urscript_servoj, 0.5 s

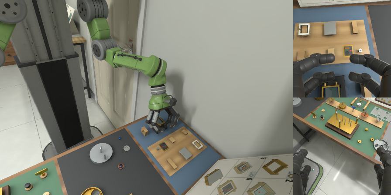R joints 86 -32 56 81 109 -153 55, 255 -445 139, 61 28 -74, 46 -89 5, 126, tips 18 -74 147, 18 74 147, -18 74 147, -18 -74 147. L joints 7 -11 23 90 36 -84 95, 556 212 58, 53 -12 -84, -20 -98 1, 23, tips 18 20 130, 18 -20 130, -18 -20 130, -18 20 130. Torso joints 827. Base. Camera 769 -153 527, -54 58 -61, 66 74 12
servoj([1.5082, -0.5534, 0.9766, 1.4059, 1.9007, -2.6789, 0.9664]) # right
rq_move(0) # right
set_thumb([0.018, -0.074, 0.147]) # right
set_index([0.018, 0.074, 0.147]) # right
set_middle([-0.018, 0.074, 0.147]) # right
set_ring([-0.018, -0.074, 0.147]) # right
servoj([0.1293, -0.1926, 0.4023, 1.5693, 0.6200, -1.4652, 1.6569]) # left
rq_move(208) # left
set_thumb([0.018, 0.020, 0.130]) # left
set_index([0.018, -0.020, 0.130]) # left
set_middle([-0.018, -0.020, 0.130]) # left
set_ring([-0.018, 0.020, 0.130]) # left
set_torso([0.827])
set_base([0.000, 0.000, 0.0000])

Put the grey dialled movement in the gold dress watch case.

servoj([1.5103, -0.5544, 0.9783, 1.4044, 1.9032, -2.6814, 0.9667]) # right
servoj([0.0786, -0.0344, 0.3137, 1.3855, 0.6146, -1.2804, 1.4762]) # left
rq_move(211) # left
set_thumb([0.018, 0.019, 0.131]) # left
set_index([0.018, -0.019, 0.130]) # left
set_middle([-0.018, -0.019, 0.130]) # left
set_ring([-0.018, 0.019, 0.131]) # left
set_base([0.000, 0.000, -0.0001])
